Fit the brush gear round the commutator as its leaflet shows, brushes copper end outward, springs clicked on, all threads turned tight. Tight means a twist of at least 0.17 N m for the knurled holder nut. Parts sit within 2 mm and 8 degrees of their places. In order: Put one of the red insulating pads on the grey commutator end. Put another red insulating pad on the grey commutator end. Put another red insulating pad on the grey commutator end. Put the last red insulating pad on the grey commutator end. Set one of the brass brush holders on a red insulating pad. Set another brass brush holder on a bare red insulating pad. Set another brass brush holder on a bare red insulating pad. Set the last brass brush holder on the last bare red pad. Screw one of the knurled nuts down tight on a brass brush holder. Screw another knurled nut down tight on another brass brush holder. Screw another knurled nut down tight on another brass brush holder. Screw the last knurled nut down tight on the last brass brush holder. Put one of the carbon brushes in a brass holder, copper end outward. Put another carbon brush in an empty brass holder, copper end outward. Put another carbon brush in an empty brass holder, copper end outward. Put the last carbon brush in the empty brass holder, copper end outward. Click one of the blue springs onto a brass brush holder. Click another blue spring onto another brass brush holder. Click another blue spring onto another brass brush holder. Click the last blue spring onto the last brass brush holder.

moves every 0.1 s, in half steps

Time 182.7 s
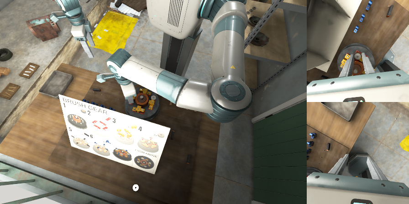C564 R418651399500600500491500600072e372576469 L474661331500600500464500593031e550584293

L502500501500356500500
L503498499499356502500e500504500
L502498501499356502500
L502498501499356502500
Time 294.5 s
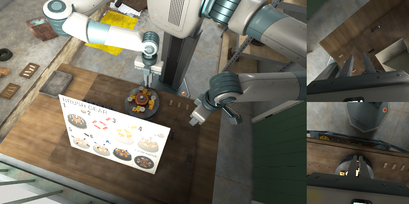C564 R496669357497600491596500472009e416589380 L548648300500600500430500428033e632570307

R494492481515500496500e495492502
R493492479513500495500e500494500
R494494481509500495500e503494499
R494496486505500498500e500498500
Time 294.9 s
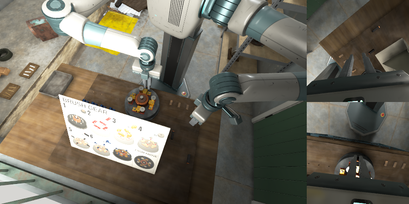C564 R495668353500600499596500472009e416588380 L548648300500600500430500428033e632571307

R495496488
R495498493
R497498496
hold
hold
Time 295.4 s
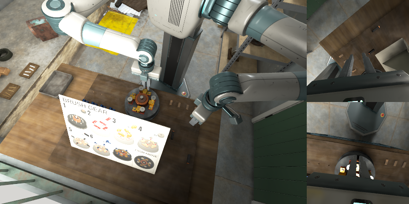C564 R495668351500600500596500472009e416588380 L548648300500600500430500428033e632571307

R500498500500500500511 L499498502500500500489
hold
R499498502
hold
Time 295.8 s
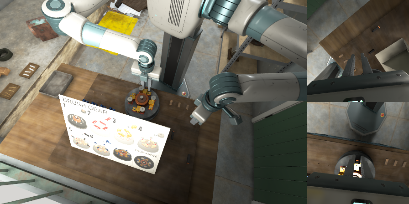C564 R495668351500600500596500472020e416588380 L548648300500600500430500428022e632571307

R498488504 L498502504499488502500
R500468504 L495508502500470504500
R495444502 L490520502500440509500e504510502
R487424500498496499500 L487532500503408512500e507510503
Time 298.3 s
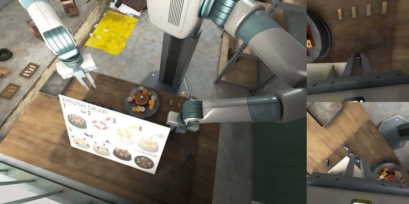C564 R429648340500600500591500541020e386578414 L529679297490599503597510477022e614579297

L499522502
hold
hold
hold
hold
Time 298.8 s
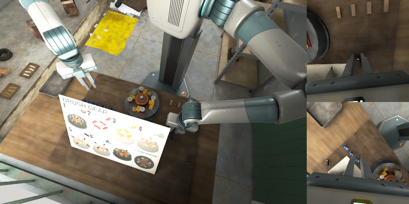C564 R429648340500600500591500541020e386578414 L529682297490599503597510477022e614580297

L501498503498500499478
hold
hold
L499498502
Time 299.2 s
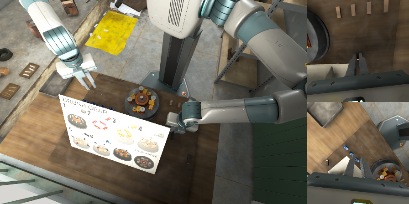C564 R429648340500600500591500541020e386578414 L529682297490600502597510477009e613580297

L499486502
L501468503
L512444517497518507500
L534426541492546516500
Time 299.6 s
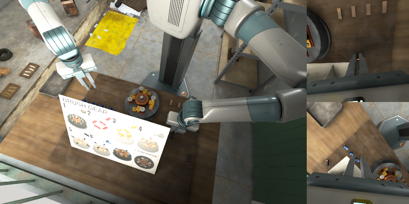C564 R429648340500600500591500541020e386578414 L529678297490599502596510475009e615579298

R501498503 L540414564488578521500e601484549
L526410579484604519500e582482542
L496416582481620511500e526472515
L464426578481628502500e465464485
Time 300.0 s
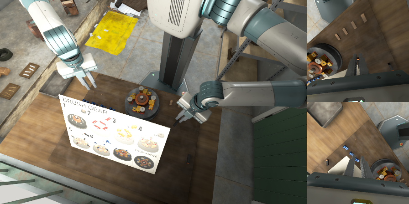C564 R430648340500600500591500541020e386578413 L535666306480598501575516436009e630576305

L439440570482630496500e414452462
L426452566482630491500e379446452
L425478559484620492500e369454454
L435506551486602493500
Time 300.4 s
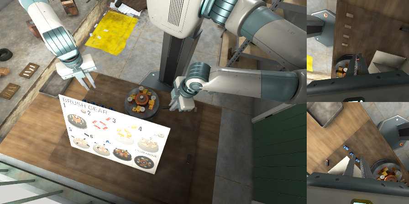C564 R429648340500600500591500541020e386578413 L523656319485599504503504400009e613568298

L453538537489574495500
L474560521
L490564511
L498554504499504502500
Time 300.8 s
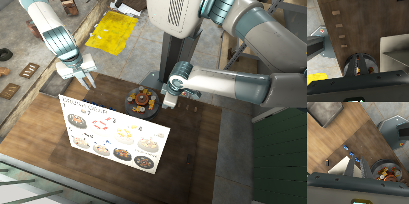C564 R429648340500600500591500541020e386578413 L517664323489599503471500404009e600570294

R501498503 L501536503
hold
hold
hold
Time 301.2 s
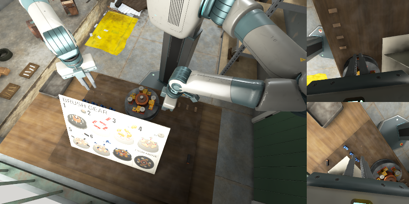C564 R429648340500600500591500541020e386578413 L517669323488599503470500405009e600573294

hold
L496500505
L491500505
L487500505
L487498505
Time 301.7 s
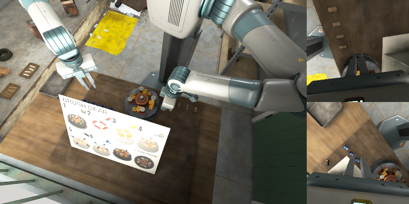C564 R429648340500600500591500541020e386578413 L516669323488599503470500405009e598573293

L491500505
L496500505e487494498
L498504504
L498504504
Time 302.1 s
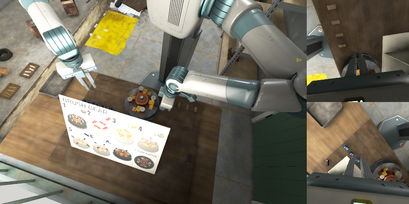C564 R429648340500600500591500541020e386578413 L515669324489599503470500404009e597573293

L496502505499500497500
L493500505498500495500
L491500505
L493500505
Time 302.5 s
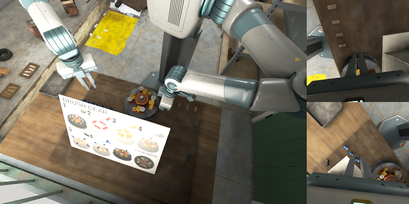C564 R429648340500600500591500541020e386578413 L514669324490599503470500404009e595572292

L496502505499500497500
L498502504
hold
hold
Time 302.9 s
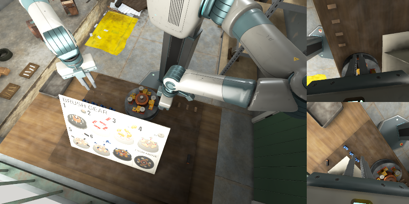C564 R429648340500600500591500541020e386578413 L514669324490600503470500404009e594572292

L493498505497500492500
L488496507495500487500
L480494510495500482500
L475494510496500485500
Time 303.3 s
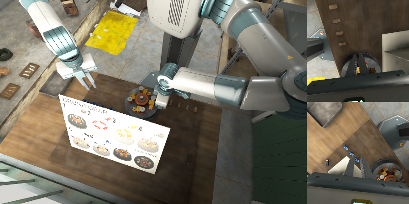C564 R429648340500600500591500541020e386578413 L512668325497600501470500404009e587570292

L475496510496500489500
L479498507
L486500506
L490500506
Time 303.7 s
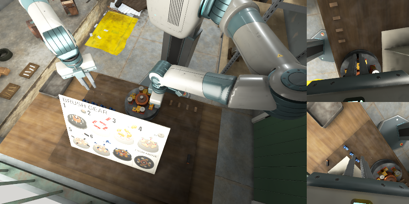C564 R429648340500600500591500541020e386578413 L508668326501600500470500405009e579569291

hold
hold
hold
L498500504500500500511
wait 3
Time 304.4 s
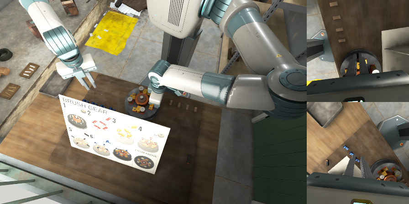C564 R429648340500600500591500541020e386578413 L508668326501600499470500404009e578569291

hold
hold
L499500502
hold
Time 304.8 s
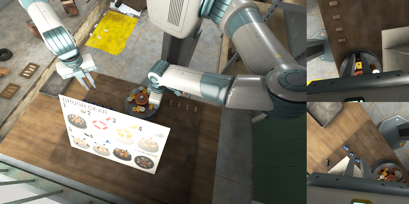C564 R429648340500600500591500541020e386578414 L508668326501600500470500405020e578569291

L502488501
L501470503
L502448501500502500500
L503428499e518454509
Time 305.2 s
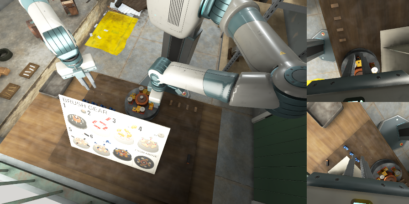C564 R429648340500600500591500541020e386578414 L508663326501600500470500405020e579567292

L520432481499520502500e544462510
L545452449496548505500e588480512
L573484418490574506500e626508515
L594512399486588506500e648530521
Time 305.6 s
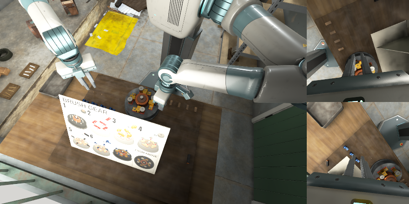C564 R429648340500600500591500541020e386578414 L514656319498600498450497413020e591562294

L599532392482590505500e643542527
L595544391481588502500e634544532
L585552385481584498500
L574552380482580496500
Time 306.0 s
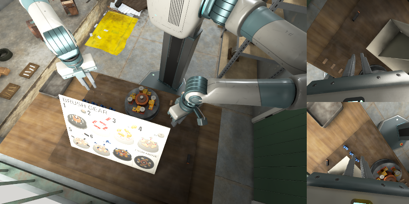C564 R429648340500600500591500541020e386578414 L531664298492599490412488455020e615569299

L562550372484578492500e561546521
L552546365483576489500e534540512
L543538365486572487500
L532530371486566487500
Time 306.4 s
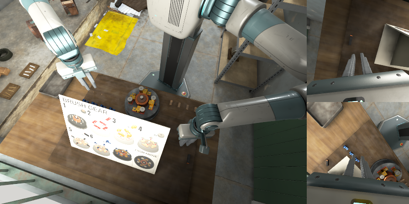C564 R429648340500600500591500541020e386578414 L540672275492599486400492497020e624576302

L523520384489558486500
L516514403490548488500
L511506423494538490500
L507504445495528493500
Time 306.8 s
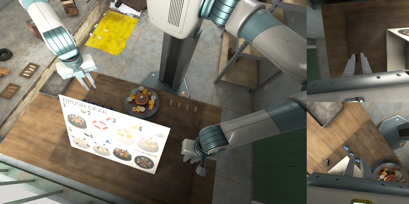C564 R429648340500600500591500541020e386578414 L543675260494598484403498522020e621577301

L503500466
L501498485496508498500
hold
hold
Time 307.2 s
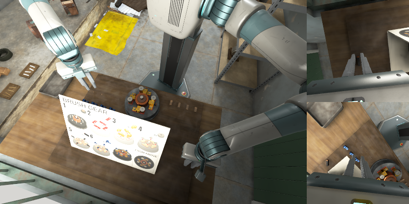C564 R429648340500600500591500541020e386578414 L543675256495598483404500530020e620577300

hold
L501516503
L502532501500498500500
L502540501
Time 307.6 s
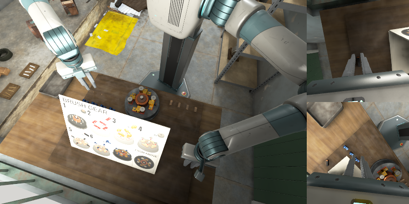C564 R429648340500600500591500541020e386578414 L544678256495598483404500529020e619578300

L501534503
L501520503
hold
hold
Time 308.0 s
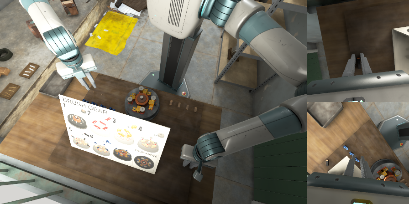C564 R429648340500600500591500541020e386578414 L544682255495598483404500529020e618580299

L498498504
hold
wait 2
L499496502500500500480
hold
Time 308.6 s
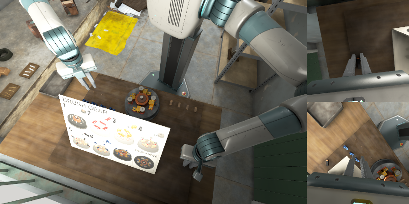C564 R429648340500600500591500541020e386578414 L544682256495598483404500529009e618580299

hold
hold
L501494503
L500478504e498488499
L497458512497500501500e505482503
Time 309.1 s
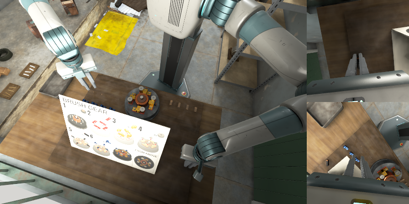C564 R429648340500600500591500541020e386578414 L544681256495598483404500529009e619580299

L480444541489504504500e510476507
Re501504498 L461440576479510506500
L440440609474512507500e505484504
L425436622474510507500
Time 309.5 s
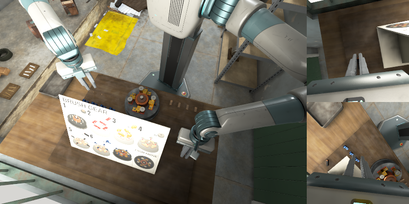C564 R429648340500600500591500541020e386578414 L538672265491596474405500533009e622575301

L413438624476506508500
L405440618481504506500
L395442611486502506500e389468464
L385444604493500505500e365462463
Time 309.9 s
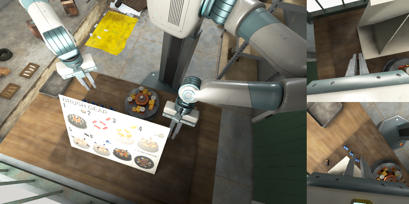C564 R429648340500600500591500541020e386578413 L523662285486592462406501535009e611573297

L374450594498498504500e340458467
L366456584504496500500e327460476
L357468566510494498500e325466486
L352482553513494495500
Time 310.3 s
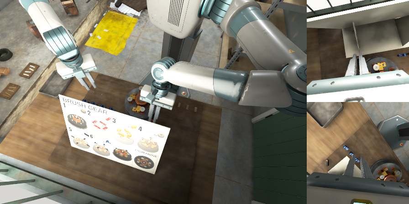C564 R429648340500600500591500541020e386578413 L498655300487592463405500533009e584566292

L363502535516494494500
L385522522516496494500
L426546511
L464560505506500501500
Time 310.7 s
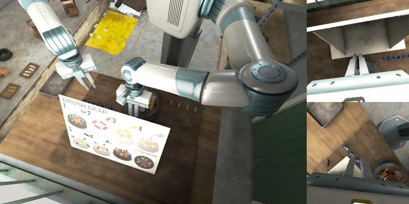C564 R429648340500600500591500541020e386578413 L480659303492595471405501530009e561566293

L490560502
L502546501
L504528502
hold
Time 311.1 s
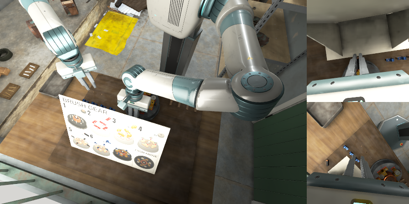C564 R429648340500600500591500541020e386578414 L479667303491595471405500530009e559573292

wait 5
L502498501
hold
hold
L505498504500498500500
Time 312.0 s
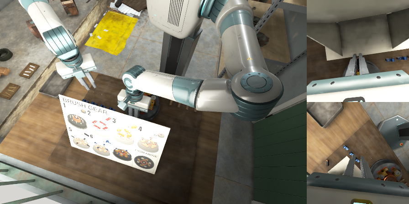C564 R429648340500600500591500541020e386578414 L479667303491595471405500530009e559573292

L506498510
L507498512
L505498513
L504498511
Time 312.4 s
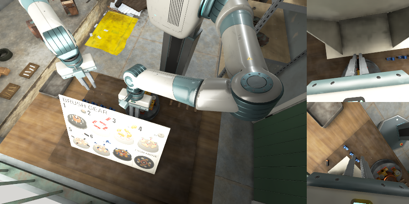C564 R429648340500600500591500541020e386578414 L480667304491595471404500530009e559573292

L503496508
L502494505
L503490504e497492501
L503494508503500499500e497492501
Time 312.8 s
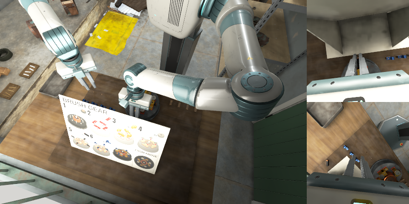C564 R429648340500600500591500541020e386578414 L480666305491595471404500530009e559573292

L504496511505500498500
L504500511
hold
hold
hold
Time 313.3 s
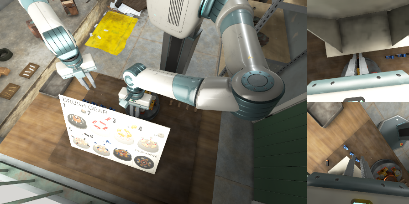C564 R429648340500600500591500541020e386578414 L481667306492596473404500530009e559572292

L504500511508500497500
L506504516513500495500
L507506523516500494500
L507504526513498495500
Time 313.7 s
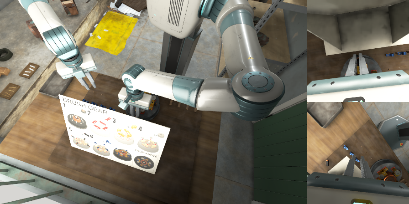C564 R429648340500600500591500541020e386578414 L481667308494598480404500530009e560572292

L508502524
L507500521504500500500
L506500516
L505498513
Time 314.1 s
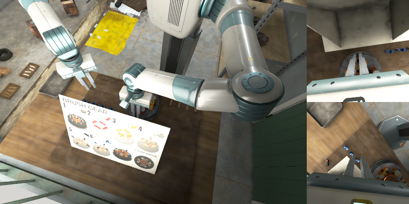C564 R429648340500600500591500541020e386578414 L482668311494598483404500529009e560573292

hold
hold
hold
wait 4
R501498503500500500503 L500498504500500500511
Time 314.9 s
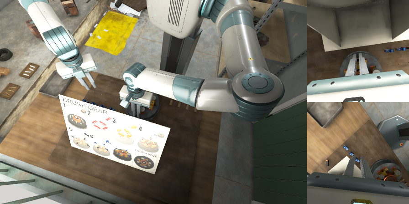C564 R429648340500600500591500541020e386578414 L483668312494598483404500530009e560573292

hold
L507500503
hold
R495500496498500499500 L507488503
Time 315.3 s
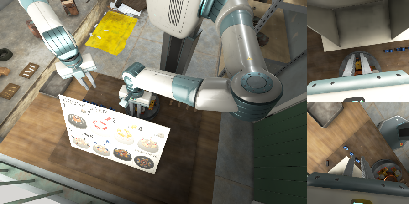C564 R429648340500600500591500541023e386578414 L482668312494598483404500530019e559573292

R482504482495502496500 L505468503
R459512465489504490500 L507440503
R437518447482506482500 L507414503
R416530430477506478500 L510394503503498499500e521438508
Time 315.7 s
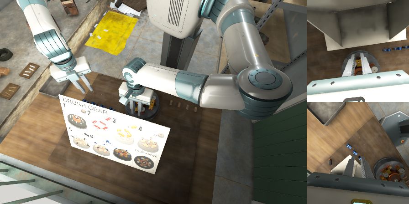C564 R425649336503600497592498540023e385581416 L483662312494598483404499530020e561569292

R399542415475506474500 L514372498505498498500e532426511
R396554407475506479500 L520352492508498497500e542422514
R404566404476504486500 L523340485510498498500e548424516
R419570405479500497500 L524338474510500498500e547430518
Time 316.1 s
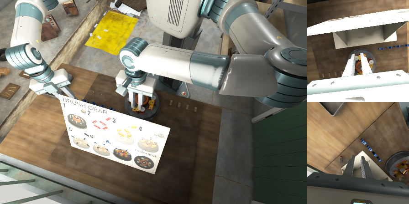C564 R409657322517597484592490537023e384591417 L485641311495599485404499529020e568556294

R435574409485498504500 L523340462508502497500e540436519
R451568418490496511500 L518350440508502497500e531448518
R463562429493496514500 L511366414506504496500e515462514
R475548446496496513500 L504406386506504496500e502484505
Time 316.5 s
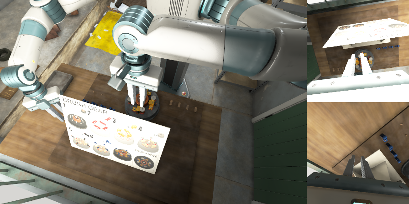C564 R398669307517596477592493539023e391598407 L488615304496599490404499529020e575546297

R483536461497498512500 L501458365506504496500e487510496
R490520475498498508500 L498516357
L497564360504500497500
R499502497 L498598372502500496500
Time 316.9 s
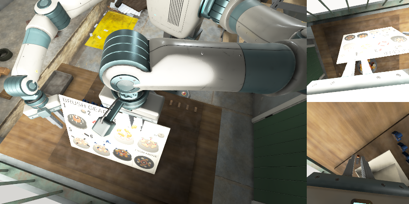C564 R395675300512596476591499541023e395600401 L488610279497600496405499531020e574549296

L500620386502500496500
L500630400502498496500
L500630413501498498500
L502622428501498498500e459568489
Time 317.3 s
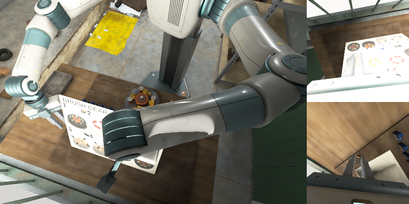C564 R395675300511596476591500541023e395600401 L488627263499600498405500531020e568562293

L502606441500498500500
L501584456500498500500
L501562470500498500500
L502538483
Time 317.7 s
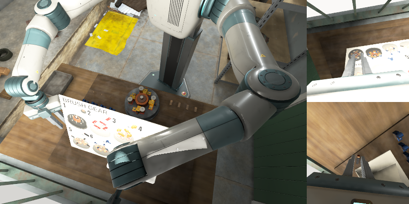C564 R395675300511596476591500541023e395600401 L488645252500600500405500530020e564570292

hold
hold
L501500503
hold
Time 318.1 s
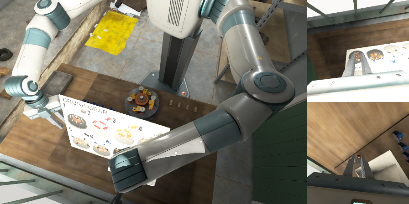C564 R395675300511596476591500541023e395600401 L488648251500600500404500529020e564572291

hold
hold
R503516504
R505532504500498500500
R504540506
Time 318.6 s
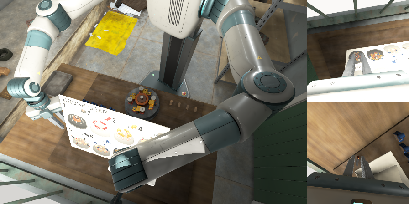C564 R395678300511596476591500542023e396601401 L488648251500600500404500529020e563572291

R502534505
R499520502
R501508503
hold
